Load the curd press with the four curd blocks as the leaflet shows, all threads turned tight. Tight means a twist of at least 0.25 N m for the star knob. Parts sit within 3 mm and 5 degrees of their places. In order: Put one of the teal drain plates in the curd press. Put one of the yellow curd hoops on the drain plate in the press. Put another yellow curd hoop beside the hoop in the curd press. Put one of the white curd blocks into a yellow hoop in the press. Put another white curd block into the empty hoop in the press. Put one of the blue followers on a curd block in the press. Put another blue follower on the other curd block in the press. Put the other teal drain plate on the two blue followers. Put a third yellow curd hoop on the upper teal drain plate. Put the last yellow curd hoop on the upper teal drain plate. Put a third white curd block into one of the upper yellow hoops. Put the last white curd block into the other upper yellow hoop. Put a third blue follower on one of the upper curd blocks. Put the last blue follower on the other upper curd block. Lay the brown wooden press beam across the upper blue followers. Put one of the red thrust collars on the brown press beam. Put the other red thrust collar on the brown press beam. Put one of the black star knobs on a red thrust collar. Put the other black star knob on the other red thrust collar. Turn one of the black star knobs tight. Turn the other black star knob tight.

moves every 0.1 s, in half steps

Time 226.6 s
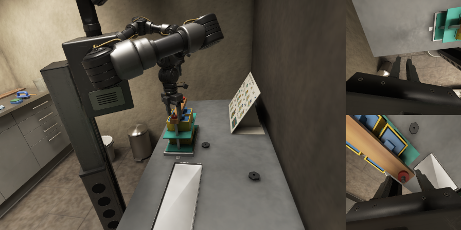C526 R490614474500600500569500427064e530516440 L503595595500600500445500416016e447506608

R500476500
R503464497
R517458487
R537460472
R561476455
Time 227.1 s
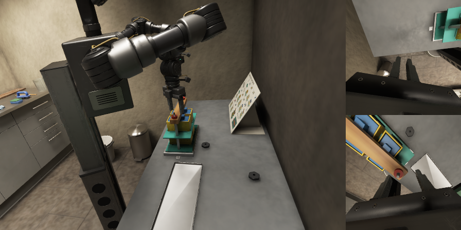C526 R495605471500600500569500427064e531509434 L503595595500600500445500416016e447506608

R583498441e528488402
R595520430
R598534427500498500500
R594550428500486500500
R589558430500472500500
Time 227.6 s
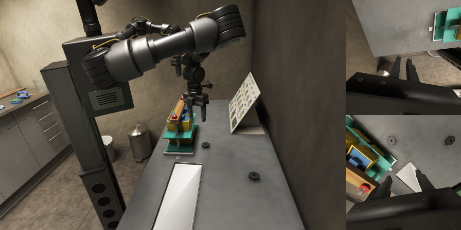C526 R519613453499600500573500432064e538512407 L503595595500600500445500416016e447507608

R586568432500464500500
R585570436501462498500
R582574437501468498500e500542443
R582576437501476498500
R582574437501486498500e496560448
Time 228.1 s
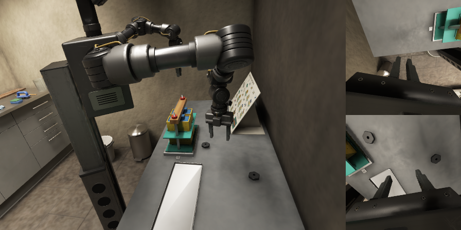C526 R541632436500600500589500454064e540525389 L503595595500600500445500416016e447506608

R582572437e493566451
R583572435
R585568436e492556474
R579562440e492556485
R569558445
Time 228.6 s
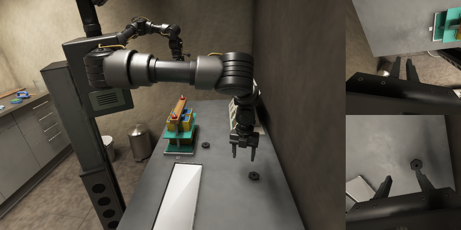C526 R562650420499600500589501455064e538540380 L503595595500600500445500416016e447507608

R554548457
R540536467
R525522481
R513512492
R505506497
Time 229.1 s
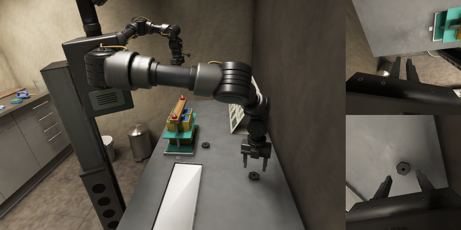C526 R570658413500600500589500455064e537547381 L503595595500600500445500416016e447507608

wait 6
R499498502
hold
R499500502
hold
hold
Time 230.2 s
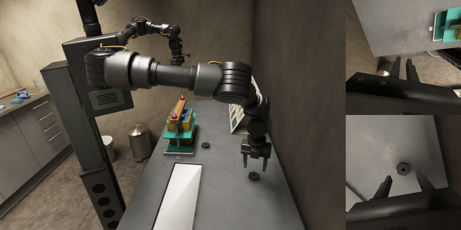C526 R570658414500600500589500455064e537547381 L503595595500600500445500416016e447507608

hold
R500506500
R500516500
R499532502
R499544502500502500500
R500548500
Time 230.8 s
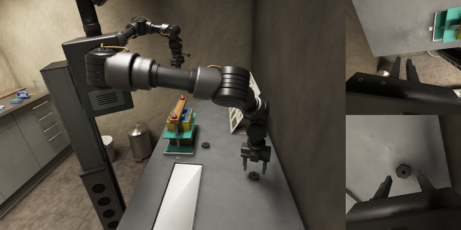C526 R570664414500600500589500454064e536552384 L503595595500600500445500416016e447507608

R500542500
R500528500
R500516500
hold
R498502499
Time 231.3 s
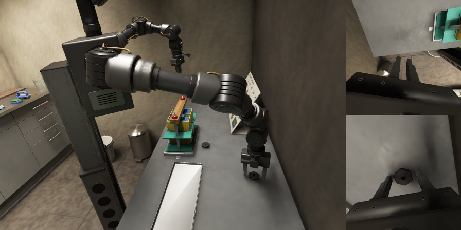C526 R571670414500600500589500454064e535557387 L503595595500600500445500416016e447507608

hold
hold
R500500500
R500500500500500500470 L500500500500500500540
L500500500500500500540
L500500500500500500540
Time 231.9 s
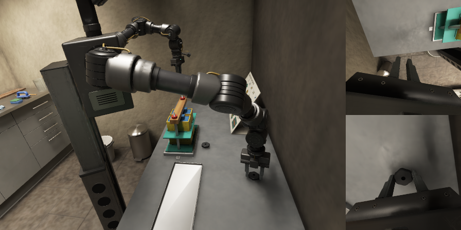C526 R571670414500600500589500454046e535557387 L503595595500600500445500416025e447507608

L500500500500500500540
L500500500500500500533
hold
hold
hold
R500496500 L499498496
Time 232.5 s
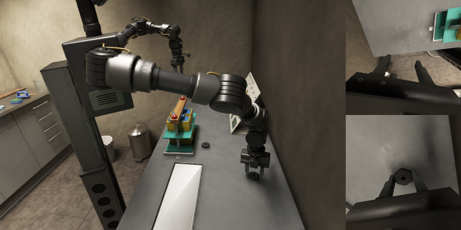C526 R570670414500600500589500454045e535557387 L503596595500600500445500416065e447507608

R500490500 L501498490
R500472500500496500500 L506500477500498500500
R497450501500486500500 L510506459500494500500
R491432509500468500500 L515516435500486500500
R479422518499448502500 L524528415500476500500
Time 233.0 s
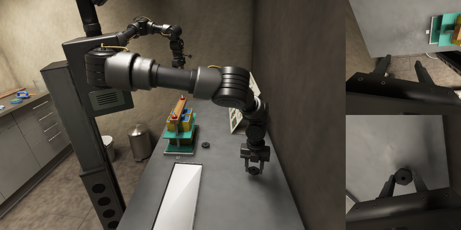C526 R570661415501600500593500464045e537549383 L505597587500600500449500414065e452507606

R465420528499434502500e508440482 L530538403500466500500
R457428534499430502500 L535548394500458500500
R455436534500436500500 L535556387500452500500e583532448
R461442529500448500500 L536558386500448500500e583534441
R472456520499464502500 L537556388499446497500
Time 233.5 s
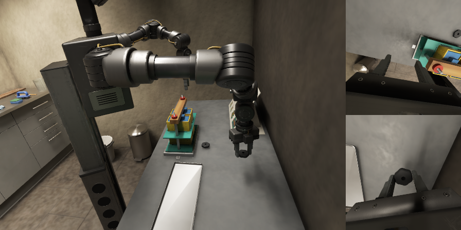C526 R560643422501600500598499519045e538534380 L514610559499600500485500401065e472514594

R483470513499480502500 L537558388499442497500
R491486508499492502500 L537558390500440500500
R497494503500498500500 L537560388500440500500
L535558389500440500500
L533560389500440500500
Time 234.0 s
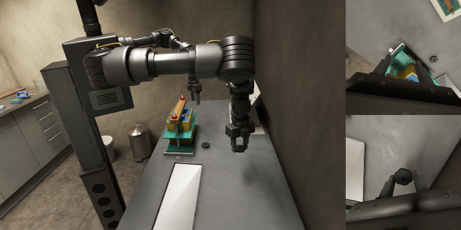C526 R557639424500600500596500528045e538531380 L524625530499600500537500407065e491529573

L528562389501442498500
L522566389501442498500e538562399
L515568391501444498500e527562401
L508570393501448498500e519564399
L503570398498454499500
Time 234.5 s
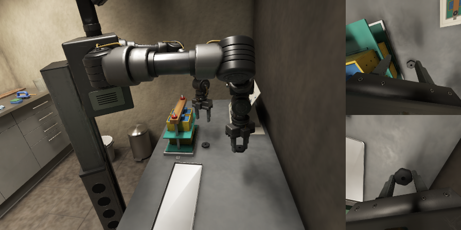C526 R557639424500600500596500528045e538531380 L530642502499600500577501437065e500546547

L498566406498460499500
L495558420501468498500
L494546437501478498500
L496532456500486500500
L496520473500492500500
